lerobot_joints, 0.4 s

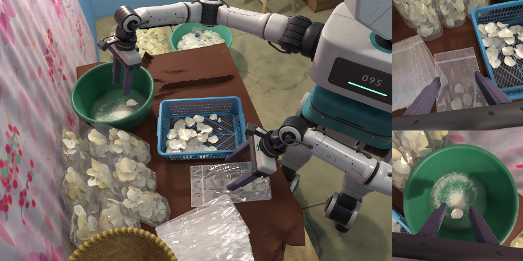R joints -43 80 64 77 -105 91 -3, 353 -722 132, 26 -16 -95, -37 -93 6, 56. L joints 77 -8 -83 86 57 -68 36, 435 -244 73, 30 -49 -82, -86 -52 0, 85. Torso joints 295. Camera 892 -31 999, -47 -34 -81, -52 85 -5
{"right_j1.pos": -42.6, "right_j2.pos": 79.7, "right_j3.pos": 64.3, "right_j4.pos": 77.2, "right_j5.pos": -105.2, "right_j6.pos": 91.0, "right_j7.pos": -2.6, "right_grip.pos": 44, "left_j1.pos": 77.0, "left_j2.pos": -7.6, "left_j3.pos": -83.5, "left_j4.pos": 85.7, "left_j5.pos": 56.7, "left_j6.pos": -68.0, "left_j7.pos": 35.6, "left_grip.pos": 66, "t1.pos": 295.1}

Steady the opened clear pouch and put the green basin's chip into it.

{"right_j1.pos": -43.5, "right_j2.pos": 84.1, "right_j3.pos": 59.6, "right_j4.pos": 66.9, "right_j5.pos": -97.4, "right_j6.pos": 90.6, "right_j7.pos": -23.4, "right_grip.pos": 44, "left_j1.pos": 77.0, "left_j2.pos": -7.6, "left_j3.pos": -83.5, "left_j4.pos": 85.7, "left_j5.pos": 56.7, "left_j6.pos": -68.0, "left_j7.pos": 35.5, "left_grip.pos": 66, "t1.pos": 295.1}
